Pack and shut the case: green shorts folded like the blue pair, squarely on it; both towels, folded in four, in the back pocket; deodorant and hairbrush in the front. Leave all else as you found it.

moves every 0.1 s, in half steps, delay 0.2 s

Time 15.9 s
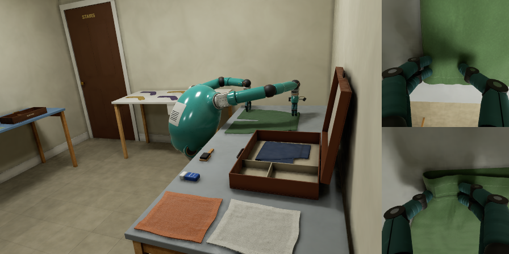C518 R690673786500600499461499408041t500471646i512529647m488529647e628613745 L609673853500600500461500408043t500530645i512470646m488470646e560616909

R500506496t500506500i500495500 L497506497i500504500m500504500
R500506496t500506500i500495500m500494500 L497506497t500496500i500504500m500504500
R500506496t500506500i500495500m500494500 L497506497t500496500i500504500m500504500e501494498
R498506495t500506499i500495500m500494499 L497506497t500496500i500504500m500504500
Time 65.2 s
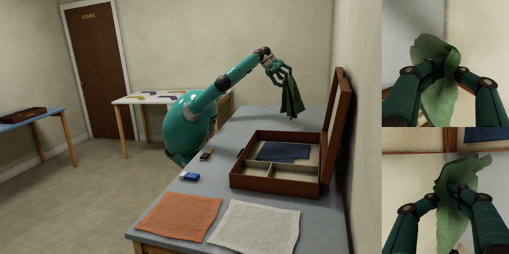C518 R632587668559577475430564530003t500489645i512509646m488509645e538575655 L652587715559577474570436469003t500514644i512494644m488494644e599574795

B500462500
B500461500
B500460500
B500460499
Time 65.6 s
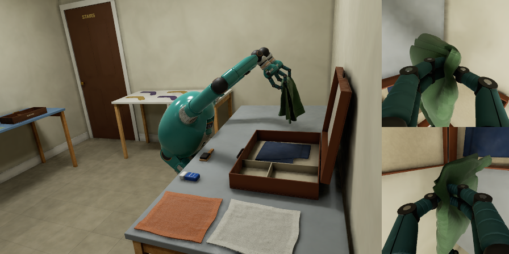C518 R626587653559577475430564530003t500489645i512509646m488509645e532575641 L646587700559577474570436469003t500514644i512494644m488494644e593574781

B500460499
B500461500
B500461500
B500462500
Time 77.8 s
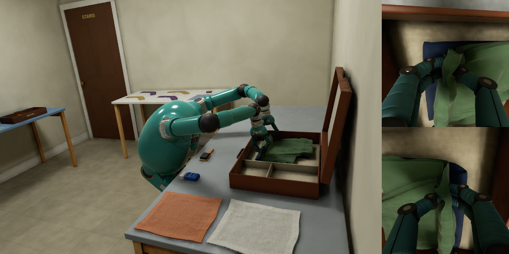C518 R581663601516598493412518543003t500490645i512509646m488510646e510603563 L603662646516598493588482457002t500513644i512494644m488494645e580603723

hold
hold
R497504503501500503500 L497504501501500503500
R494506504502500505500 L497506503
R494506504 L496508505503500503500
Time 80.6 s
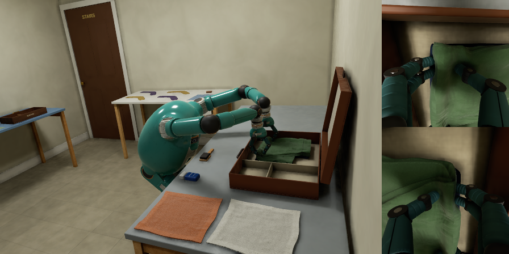C518 R579665602510599496411511544021t500482642i512520644m488520644e511605564 L601665648510599496589489456027t500521642i512477644m488478645e581605723

R503482499i500500501 L503480499t500514503
R503478499t500493501i500506501m500506501 L503476499t500511502i500491502
R503476499t500488501i500511501m500511501 L503476499
R503476499 L503476499
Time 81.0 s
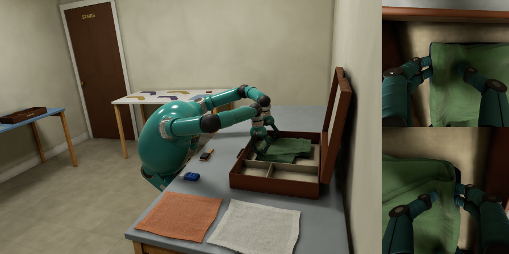C518 R579663602510599496411511544024t500480644i512520646m488520646e511604564 L602662647510599496589490456042t500530645i512471646m488471646e581604723

R503476499 L503476499
R503470499 L503470499
R503462499 L503462499
R502458501 L503458499
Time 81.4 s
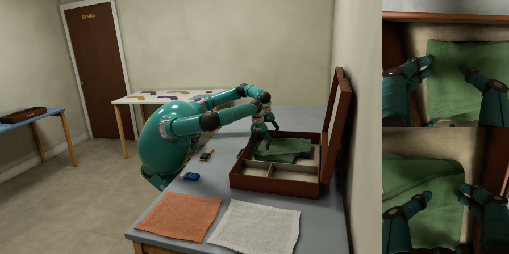C518 R580657602510599496411511544045t500469645i512530647m488530647e511602565 L602657647510599496589489456046t500532645i512469647m488470646e580602722

R502458501 L503458499
R503458499 L503458499
R503460499 L503460499
R500476500 L500476500
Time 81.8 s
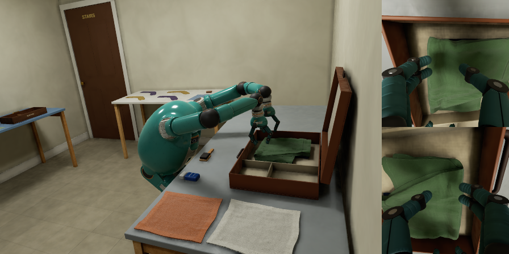C518 R580648602510599496411511544045t500468645i512531647m488531647e511599566 L603648647509599496589490456046t500532645i512469647m488470646e579599721

hold
hold
hold
hold
hold
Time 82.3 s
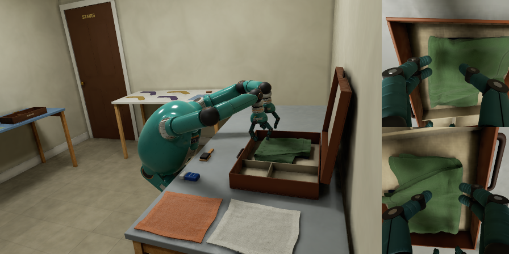C518 R580644602510599496411510544045t500468645i512531647m488531647e511597567 L603644647509599496589490456046t500532645i512469647m488470646e578597721

B500498500
B500496500
B500493499
B500490499
B501487499
B501484499
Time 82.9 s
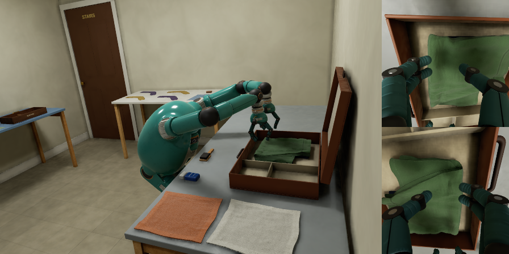C518 R580644600510599496411510544045t500468645i512531647m488531647e510597566 L602644645509599495589490456046t500532645i512469647m488470646e578597719

B501481499
B501479498
B501477498
B501475498
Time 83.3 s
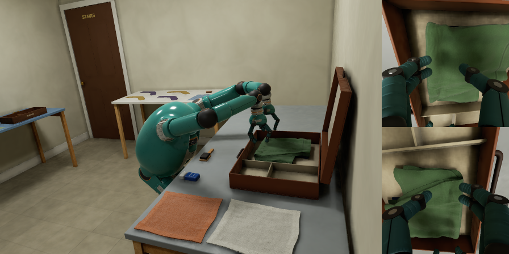C518 R577644594509599496411510545045t500468645i512531647m488531647e508597559 L600644639509599495589490456046t500532645i512469647m488470646e575597712

B501473498
B501470498
B501468498
B501467497
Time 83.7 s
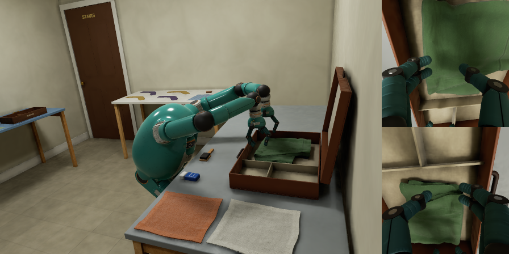C518 R573644583509599496411510545045t500468645i512531647m488531647e503597549 L595644628509599495589490455046t500532645i512469647m488470646e572597702

B501465497
B501464497
B501463497
B501462497
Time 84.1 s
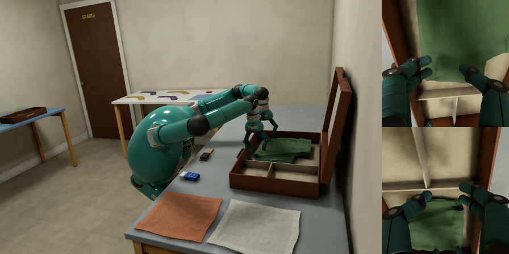C518 R567644568509599496412510546045t500468645i512531647m488531647e496597535 L590644613509599495588490455046t500532645i512469647m488470646e566597687

B502461497
B502461497
B502461497
B501460497
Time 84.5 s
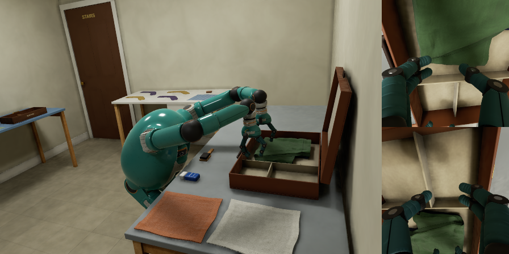C518 R559644552509599495412510547045t500468645i512531647m488531647e489597519 L583644596509599495588490454046t500532645i512469647m488470646e560597671

B501460497
B501461497
B502462497
B502462497
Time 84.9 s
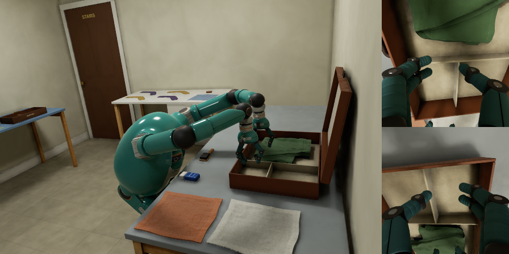C518 R552644535509599495413510547045t500468645i512531647m488531647e481597503 L576644579509599495588490453046t500532645i512469647m488470646e554597654

B501463497
B501464498
B501466498
B501468497
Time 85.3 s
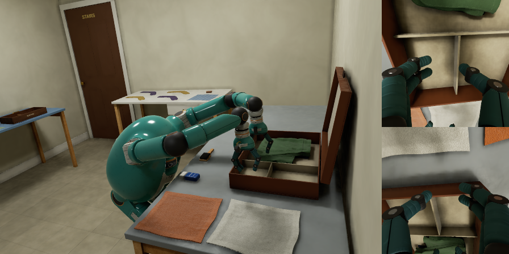C518 R545644518509599495413510548045t500468645i512531647m488531647e474597487 L569644562509599495587490452046t500532645i512469647m488470646e548597637

B501470497
B501471498
B501473498
B501475498
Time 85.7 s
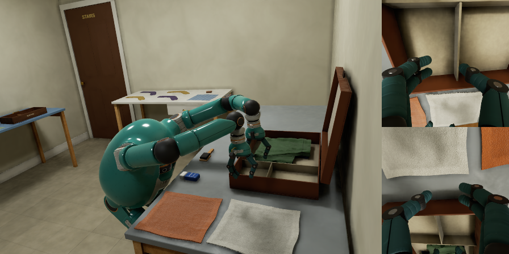C518 R538644504509599495413510549045t500468645i512531647m488531647e467597474 L563644548509599495587490451046t500532645i512469647m488470646e542597623

B501478498
B501480499
B501483499
B501486499
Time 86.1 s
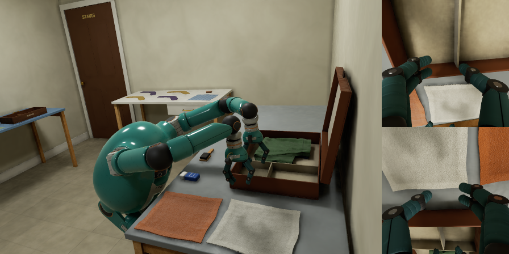C518 R533644493509599495414510549045t500468645i512531647m488531647e462597463 L558644537509599495587490451046t500532645i512469647m488470646e538597613

B500489499
B500491499
B500494499
hold
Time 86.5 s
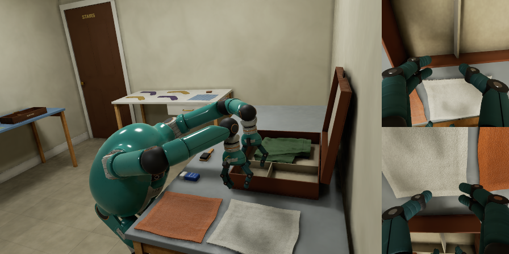C518 R530644487509599495414510550045t500468645i512531647m488531647e459597457 L555644531509599495586490451046t500532645i512469647m488470646e535597606

B500499500
hold
B500498500
B500497500
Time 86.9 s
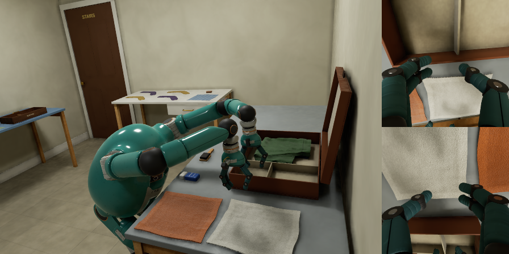C518 R529644486509599495414510550045t500468645i512531647m488531647e458597456 L554644529509599495586490451046t500532645i512469647m488470646e535597605

B500496500
B500495500
B501494500
B501493499
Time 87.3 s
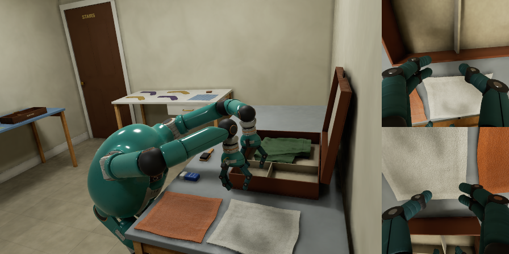C518 R529644485509599495414510550045t500468645i512531647m488531647e457597455 L554644528509599495586490451046t500532645i512469647m488470646e534597604

B500493499
B500493499
B500492500
B500491500
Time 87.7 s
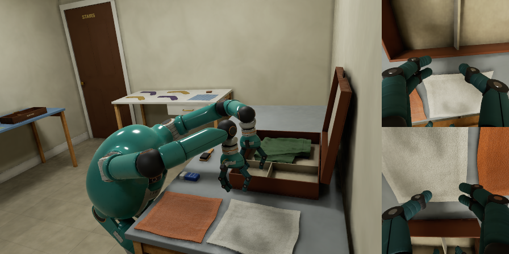C518 R528644482509599495414510550045t500468645i512531647m488531647e456597452 L553644525509599495586490450046t500532645i512469647m488470646e533597601

B500490499
B501490499
B501490499
B500490499
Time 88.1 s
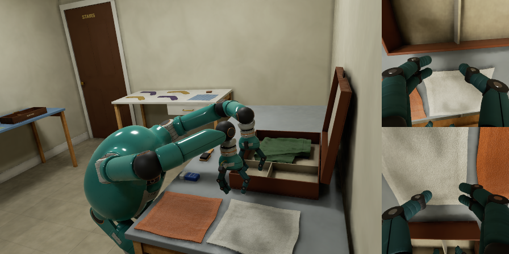C518 R526644478509599495414510550045t500468645i512531647m488531647e454597449 L551644522509599495586490450046t500532645i512469647m488470646e531597597

B500489499
B500489499
B501489499
B501489499
